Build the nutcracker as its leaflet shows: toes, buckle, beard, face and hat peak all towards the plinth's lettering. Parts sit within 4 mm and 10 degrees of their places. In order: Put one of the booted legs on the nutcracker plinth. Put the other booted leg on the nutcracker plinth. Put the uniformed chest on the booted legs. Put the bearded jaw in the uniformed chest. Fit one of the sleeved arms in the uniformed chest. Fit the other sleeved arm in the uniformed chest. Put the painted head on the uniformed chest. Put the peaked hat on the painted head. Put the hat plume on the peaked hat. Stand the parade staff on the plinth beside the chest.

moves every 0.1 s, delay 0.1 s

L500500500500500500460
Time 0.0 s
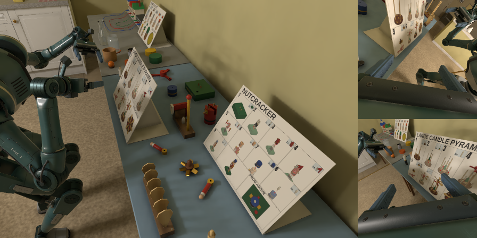C538 R408613456525541588597494475110e389660379 L380632551544541420428464441110e291646580

L502500501501498500460
L505500502502495500460
L508501504503491501460
L512501505504487501460
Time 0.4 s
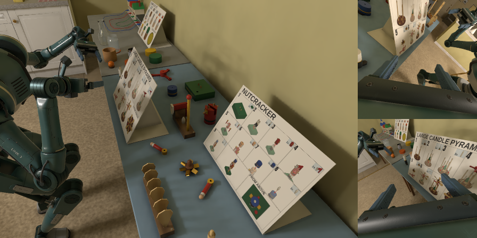C538 R408613456525541588597494475110e389660379 L381632551548543423431465437085e290645580

L516501507505484501464
L517501508506483502500
L516501508506482503500
L516501508506482503500
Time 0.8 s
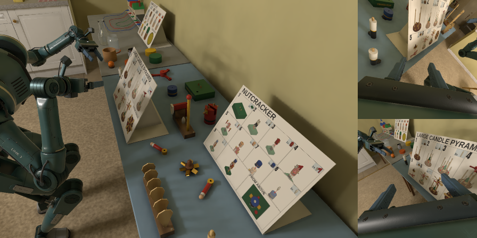C538 R408613456525541588597494475110e389660379 L388633554563550440448469420049e288643582

L516501508506482503500
L516501508506483503500
L514503508505483504500
L513506508505482504500
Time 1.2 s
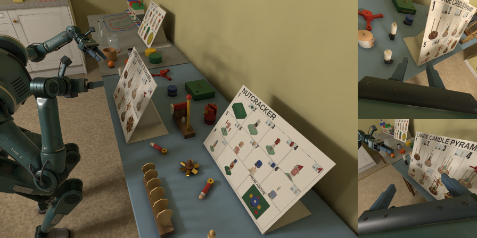C538 R408613456525541588597494475110e389660379 L394634557573557462472475407045e287637584

L512510508505480505500
L512513508506478506500
L513517509506476507500
L514519510506472508500
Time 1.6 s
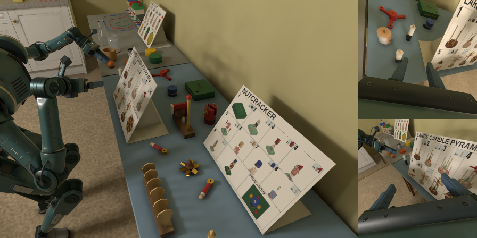C538 R408613456525541588597494475110e389660379 L400638561575565490503482402045e292635585

L513520511505470510500
L513520511504469510500
L512520511503471510500
L510518509503473510500
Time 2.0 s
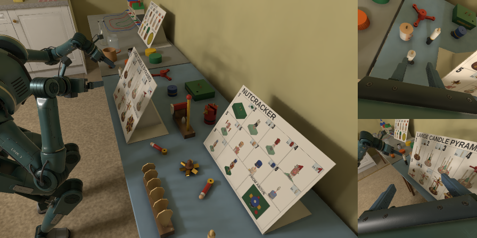C538 R408613456525541588597494475110e389660379 L405647566562575525546491412045e309641582

L507514506502478508500e533498491
L505511504501484506500e523491496
L503507503500490504500e513491499
hold
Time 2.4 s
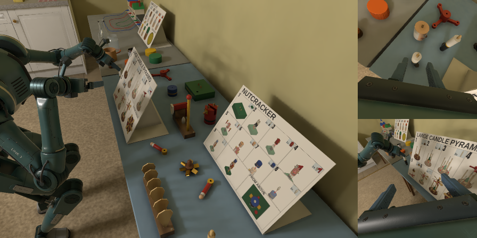C538 R408613456525541588597494475110e389660379 L408653568543580542570500429045e324641578

L500501500500499500500
hold
hold
L501504502e499497502
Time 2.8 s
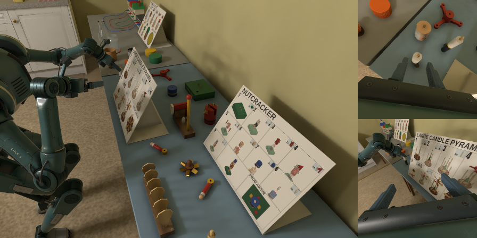C538 R408613456525541588597494475110e389660379 L408653568542580543572500430045e325640577

L504511506500499501500e498494504
L507518511e498496503
L510522513500499501500e498502500
L509521512e498504499
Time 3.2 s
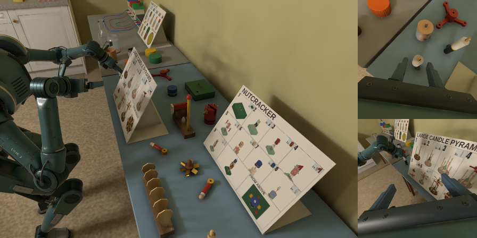C538 R408613456525541588597494475110e389660379 L410659571541580544573501431045e325639578

L508517509
L505510505
hold
hold
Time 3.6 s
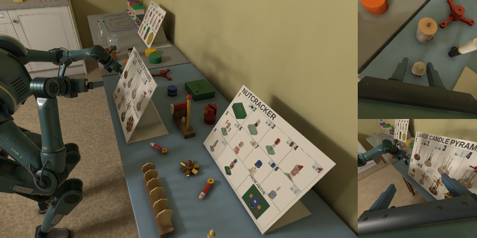C538 R408613456525541588597494475110e389660379 L413665575540580544573501431045e324640578

L500500500500500500465
hold
hold
hold
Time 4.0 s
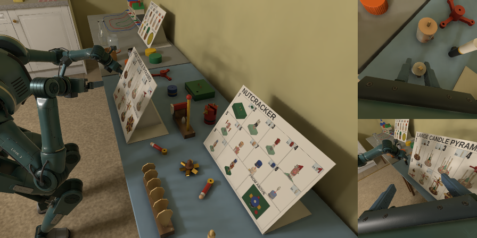C538 R408613456525541588597494475110e389660379 L413665575540580544573501431025e324640578

hold
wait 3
L501495501501501499500
L503489502501502498500
L508482505504505496500
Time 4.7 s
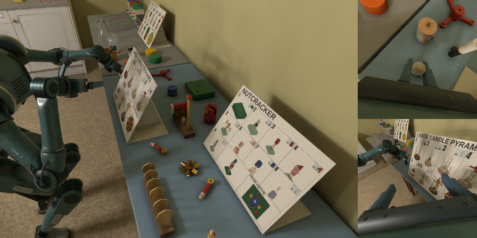C538 R408613456525541588597494475110e389660379 L413664575541580544572501431023e324640578

L513478508506509494500
L518477511508513492500
L520477512508514491500
L520478512508515489500
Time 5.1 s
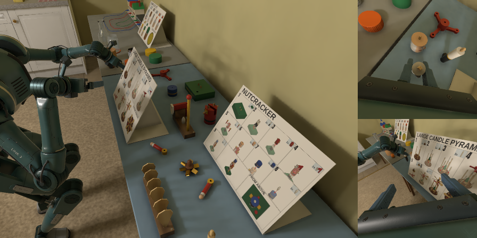C538 R408613456525541588597494475110e389660379 L419656578552573544564501423023e323637580

L520478511508515489500
L517480510507513490500
L515483508505510491500
L508491504502506495500
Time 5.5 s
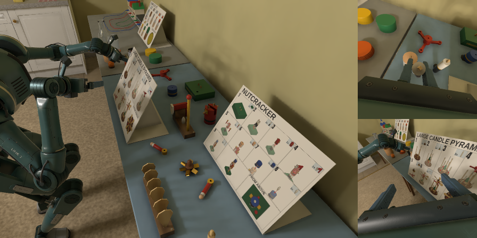C538 R408613456525541588597494475110e389660379 L427647583571559539547502412023e319635582

L503497501
L500499500500501499500
hold
hold
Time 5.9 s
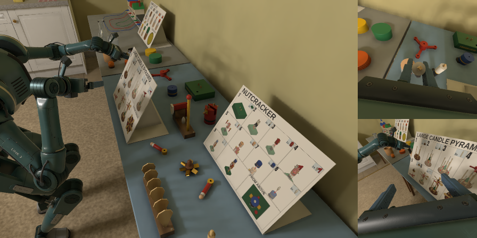C538 R408613456525541588597494475110e389660379 L429644584576555536542502409023e318634583

L500500500
R500496500e500496500 L500497500e501496500
R500490500e500490500 L500490500e501490500
R500483500e500483500 L500483500e501483500
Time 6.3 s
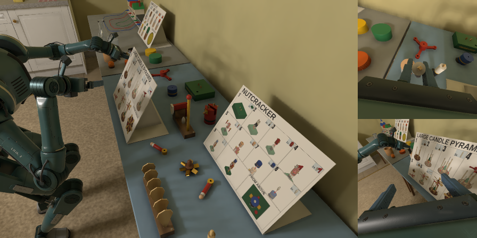C538 R408612456525541588597494475110e389659379 L429643584576555536541502409023e318634583

R500478500e502478500 L500477500e501479500
R500474500e505474500 L500474500e502477500
R500476500e503477500 L500476500e501478500
R500477500e501478501 L500477500e501478500
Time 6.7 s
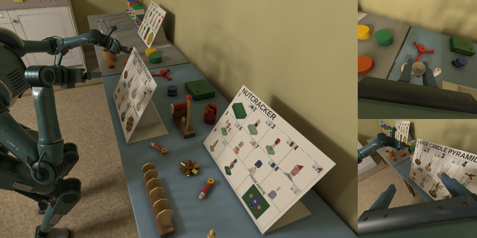C538 R408602456525541588597494475110e390650379 L429633584576555536542502409023e318626583

R500478500e499479500 L500479500e501478500
R500478500e500478500 L500478500e501478500
R500479500e500479500 L500479500e501479500
R500480500e499480500 L500480500e500479500
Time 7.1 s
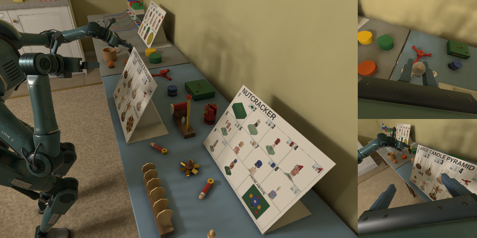C538 R408593456525541588597494475110e390641379 L429624584576555536542502409023e318616583

R500479500e499479500 L500479500e500479500
R500479500e499479500 L500479500e500478500
R500480500e499480500 L500480500e500479500
R500483500e496483500 L500483500e500480500
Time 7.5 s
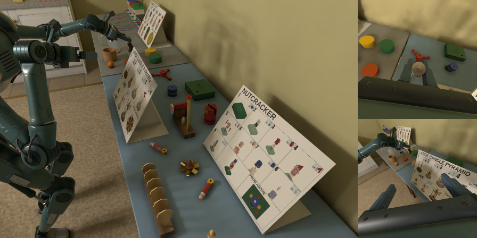C538 R408584456525541588597494475110e390632379 L429615584576555536541502409023e318607583

R500489500e494488499 L500489500e499485499
hold
R500499500
L500500500
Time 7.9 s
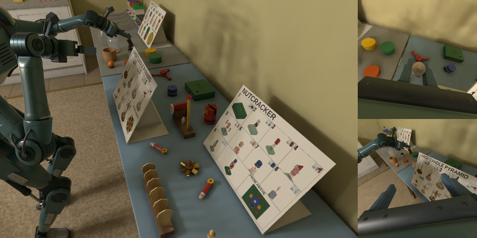C538 R408580456525540588597494475110e388627379 L429611584576555536541502409023e318601583

hold
hold
B501500498
R500500500 B507502490
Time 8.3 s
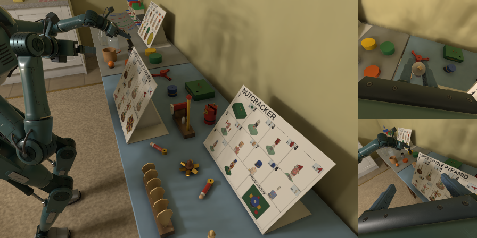C538 R408580456525541588597494475110e389627379 L429611584576555536541502409023e318601583

B518505475
B529508459
B539510445
B545511436
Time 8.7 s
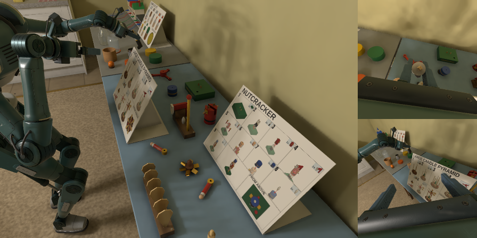C538 R415580453533541585594494467110e389627377 L447611578579555529533502406023e332601586

B550511430
B552511428
B551511428
B547511433
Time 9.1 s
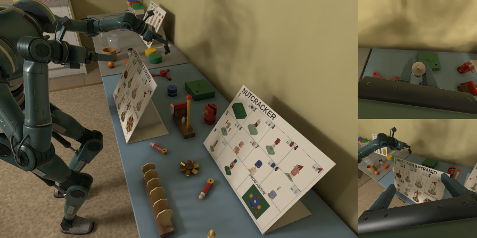C538 R431580441550541577585494448110e390627373 L488611558583555512513502401023e375601589

B540510442
B532508454
B522505468
B511502484
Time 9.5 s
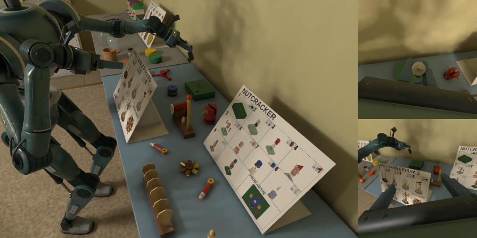C538 R441580431561541568576494435110e390627370 L516611536584555499497502400023e413601584

hold
hold
hold
hold
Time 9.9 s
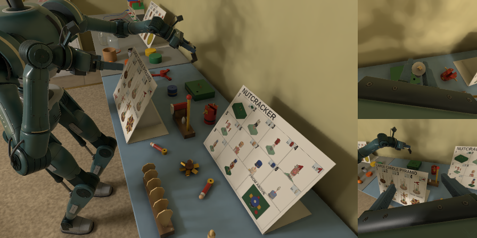C538 R442580429562540567575494434110e389627369 L518611534584555497496502400023e419601583

hold
hold
L502506500500502502500
L506515500500505504500
L511526500500508507500
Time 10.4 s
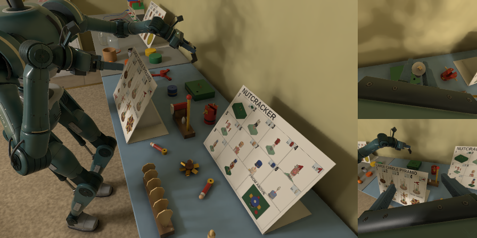C538 R442580429562541567575494434110e389627369 L519612534583556497495502400023e419601583

L514536500501511509500
L515541500502513511500
L516543501502513511500
L516544502502513511500
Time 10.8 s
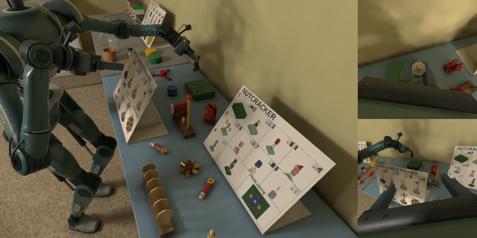C538 R442580429562541567575494434110e389627369 L524626534574566486480501402023e421602580

L516542502503513511500
L514536502504512510500
L511530501504509508500
L506518501502505504500
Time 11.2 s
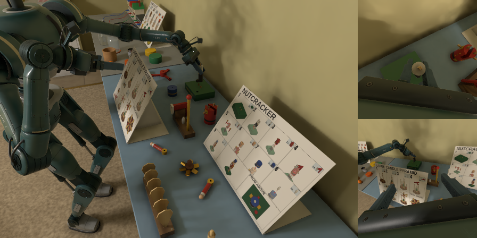C538 R442580429562541567575494434110e389627369 L531643534559577475461500408023e428603571

hold
hold
hold
hold
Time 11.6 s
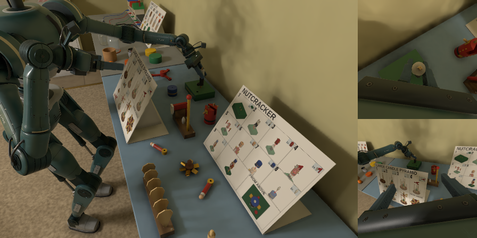C538 R442580429562541567575494434110e389627369 L532648534555580474457500410023e430604568

L499501502
L499503505
L499503506
L499504505
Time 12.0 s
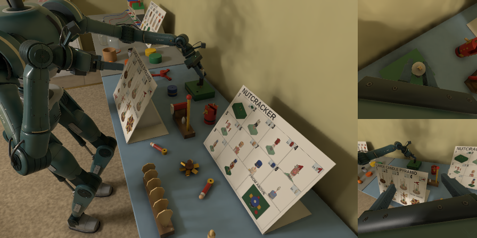C538 R442580429562541567575494434110e389627369 L532649536555580474457500409023e430604568

L499504504
L500504503
L500505501
L500506499
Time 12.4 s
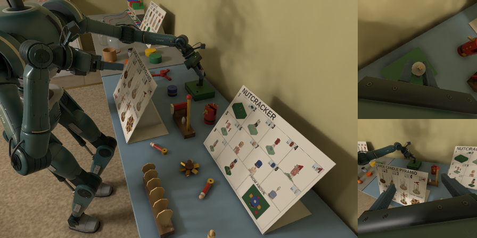C538 R442580429562541567575494434110e389627369 L532650537555580474458500409023e429604569

L500506500
L500505500
L500506501
L500506501501500501500
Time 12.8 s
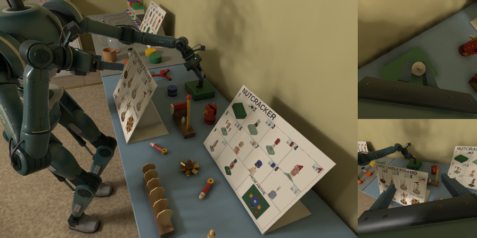C538 R442580429562541567575494434110e389627369 L532653537555579474457500410023e429605568

L499506501
L499505501
hold
hold
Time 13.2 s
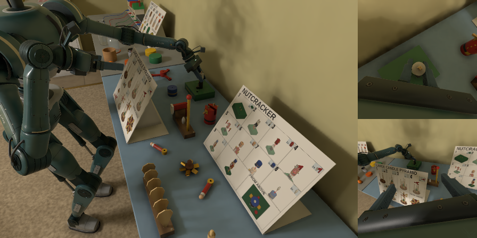C538 R442580429562541567575494434110e389627369 L532655537554580474457500410023e429606567

L500502501500499500510
L500502501500499500509
L500500500500500500500
hold
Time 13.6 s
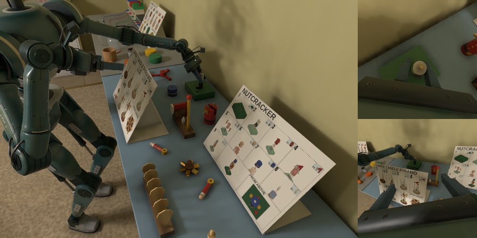C538 R442580429562541567575494434110e389627369 L532655537555580475458500409032e429606568

hold
L500500500
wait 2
L497496501
L493490503
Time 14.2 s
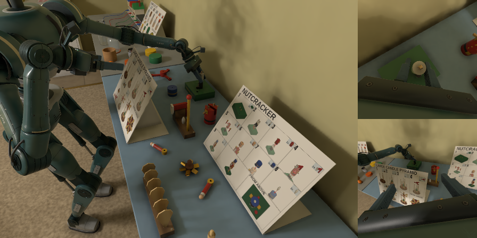C538 R442580429562541567575494434110e389627369 L532655537555580474458500409032e429606568

L488483506
L485479507500499501500
L484481507500495502500
L486486506500491503513
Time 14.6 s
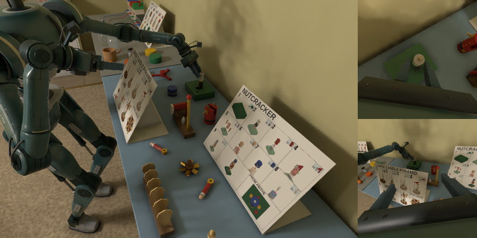C538 R442580429562541567575494434110e389627369 L526648540554580476459500409032e426604574

L486493505500485504500
L486497505500479506500
L484500505500473508500
L483500506499470509500
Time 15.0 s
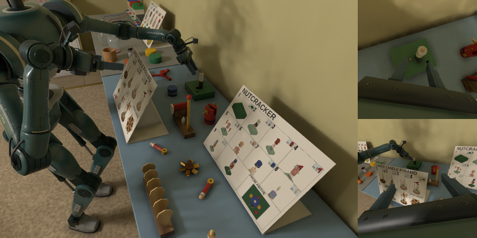C538 R442580429562541567575494434110e389627369 L520645542553584490484498401045e423602578

L481501505498468509500
L479501506497467509500
L479500505496467509500
L479500504495467508500
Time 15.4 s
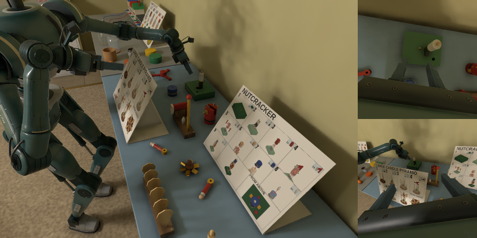C538 R442580429562541567575494434110e389627369 L512645545541590510531496405045e424603577

L479500503494466507500
L478501503493466507500
L478501503492467506500
L479500502491467505500
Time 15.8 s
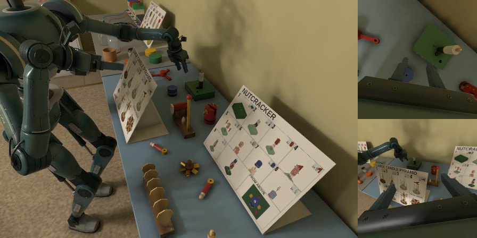C538 R442580429562541567575494434110e389627369 L503645546525595517572494431045e425604574

L480500502491466504500
L480500501491466503500
L480500501490467501500
L480500501490467500500
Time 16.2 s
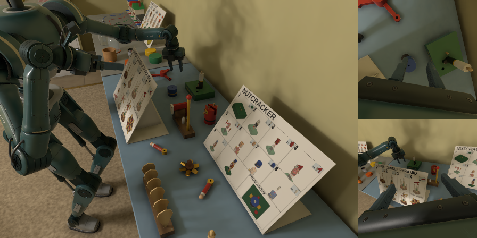C538 R442580429562541567575494434110e389627369 L494645546513598514596491475045e424606575

L481500501490467499500
L481500501491466498500
L482499501491466497500
L482499501491467495500
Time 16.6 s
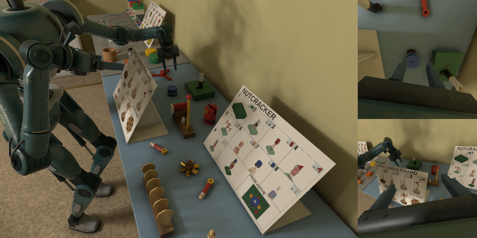C538 R442580429562541567575494434110e389627369 L486645547511599506596488525045e418610579

L482500502492468494500
L481500504492470495500
L475503510491478495500
L468505516491488495500
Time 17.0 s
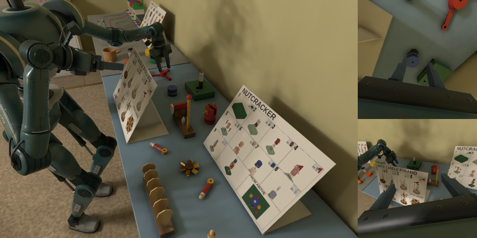C538 R442580429562541567575494434110e389627369 L478644548518598500575487565045e409613584

L466506519491497497500
L469506519492503498500e455473531
L471507518493506499500
L472506517494506499500
